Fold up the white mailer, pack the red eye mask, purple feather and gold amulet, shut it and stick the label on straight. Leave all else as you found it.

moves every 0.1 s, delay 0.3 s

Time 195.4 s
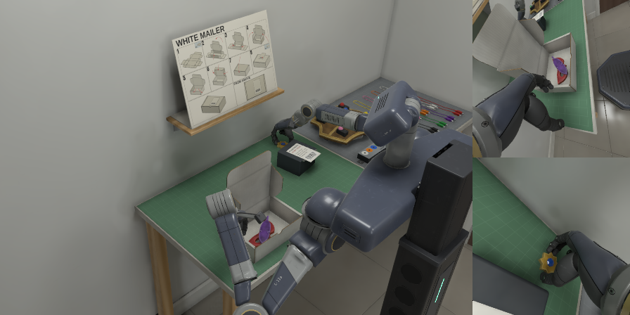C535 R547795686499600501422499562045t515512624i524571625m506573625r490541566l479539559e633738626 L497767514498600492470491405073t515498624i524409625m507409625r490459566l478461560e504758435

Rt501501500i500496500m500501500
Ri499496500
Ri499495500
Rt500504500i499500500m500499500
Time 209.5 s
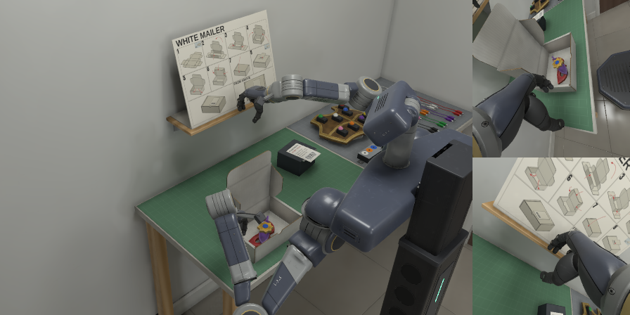C535 R508718618479595523436468570052t515513625i524580626m506580626r490540566l478539560e606699618 L497767514498600492470491405073t515498624i524409625m507409625r490459566l478461560e504758436

hold
hold
hold
B496505500
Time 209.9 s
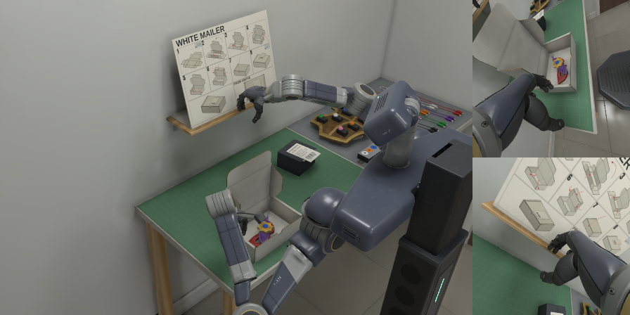C535 R508718618479595523436469570052t515513625i524580626m506580626r490540566l478539560e603705619 L497767514498600492470491405073t515498624i524409625m507409625r490459566l478461560e504758436

B489513500
B480523499
B473532499
B467540499
B463544500
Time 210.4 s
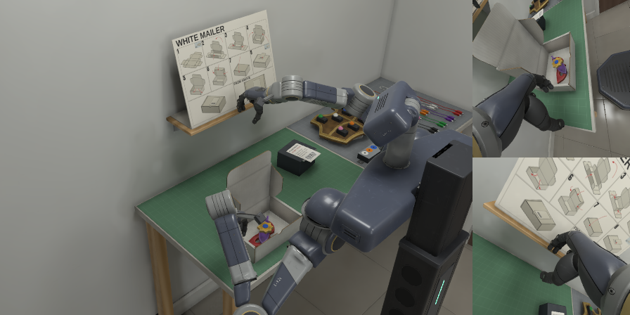C535 R508718617479595523436469570052t515513625i524580626m506580626r490540566l478539560e603705616 L496767512498600491470491405073t515498624i524409625m507409625r490459566l478461560e504758432

B461546499
B461547499
B462545499
B465541500
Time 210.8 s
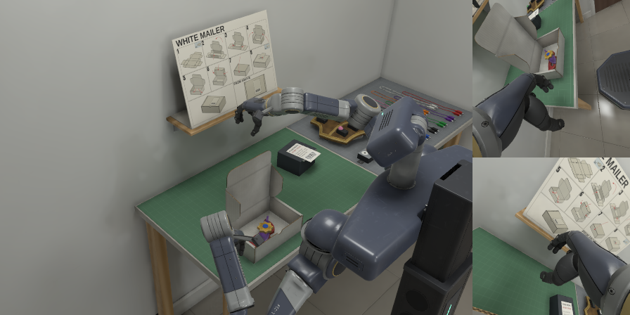C535 R505718594479595523436468570052t515513625i524580626m506580626r490540566l478539560e600705595 L494767490497600491470491405073t515498624i524409625m507409625r490459566l478461560e501758411

B471534500
B478527499
B485518499
B493508500
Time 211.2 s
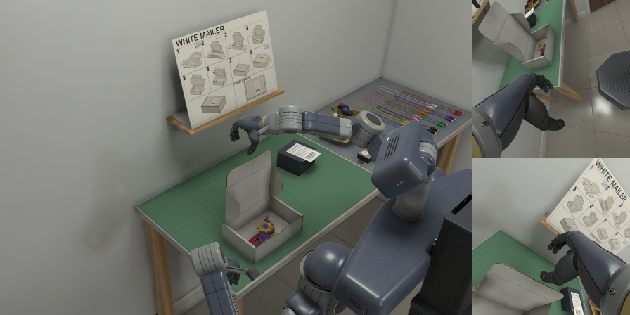C535 R501718568479595524436468570052t515513625i524580626m506580626r490540566l478539560e597705569 L490767464498600492469491405073t515498624i524409625m507409625r490459566l478461560e497758386

hold
hold
hold
hold
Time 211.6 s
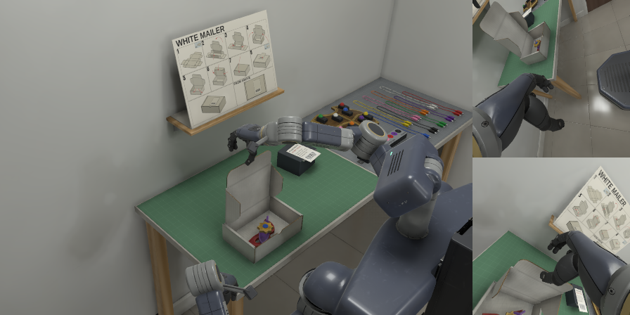C535 R500718557479595524436468570052t515513625i524580626m506580626r490540566l478539560e596705558 L488767453498600492469492405073t515498624i524409625m507409625r490459566l478461560e495758375

hold
hold
hold
hold
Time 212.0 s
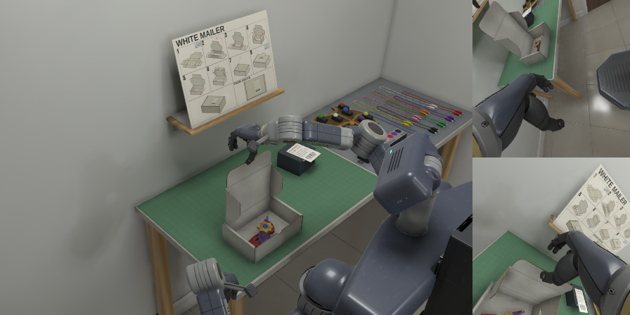C535 R500718558479595523436469570052t515513625i524580626m506580626r490540566l478539560e596705558 L488767454498600491469491405073t515498624i524409625m507409625r490459566l478461560e496758375

L496502521501495493500t500491500i500508500m500507500
L491505542503490486500t500486500i500513500m500512500
L489507550503489484500t500487500i500513500m500512500
L489507550503489484500t500489500i500512500m500512500e481502531
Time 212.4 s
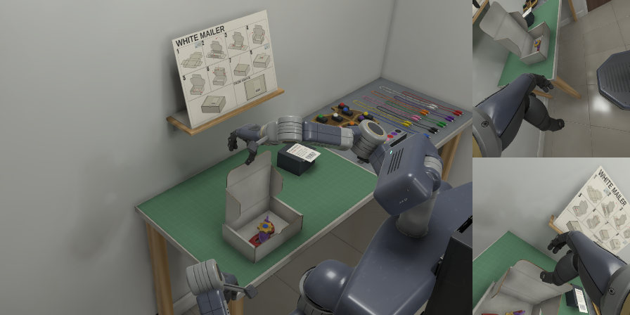C535 R500718557479595523436469570052t515513625i524580626m506580626r490540566l478539560e595705558 L488767453498600492469491405073t515498624i524409625m507409625r490459566l478461560e496758375

R502499499 L490507550503488484500t500491500i500505500m500510500e484503530
L490507549504488484500t500498500i500505500m500504500e488505532
L490507549504488484500t500498500i500503500m500503500e490506532
L489507550504488484500t500501500i500500501m500499500e492506533
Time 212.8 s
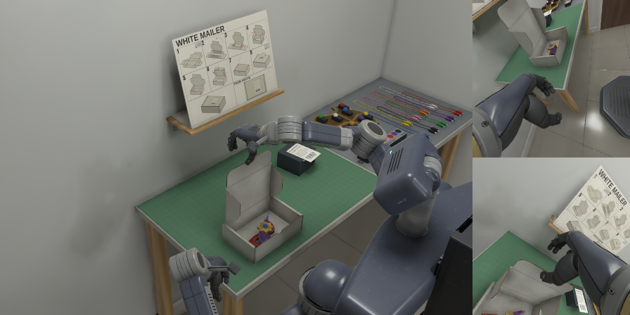C535 R500718558479595523436469570052t515513625i524580626m506580626r490540566l478539560e595705558 L485770474522598496483500401044t515483624i524424625m507423625r490459566l478461560e487759388

L489508550504488484500t500491498i499504499m500505499r500500499l501500499e494506533
L490508549503488484500t500498501i500501500m500501501r500500501l501500500
L490508549503488485500t500492499i500506499m500504499r499500500l500500499
L490507549504488485500t501482495i499510498m499509497r499500497l500500498
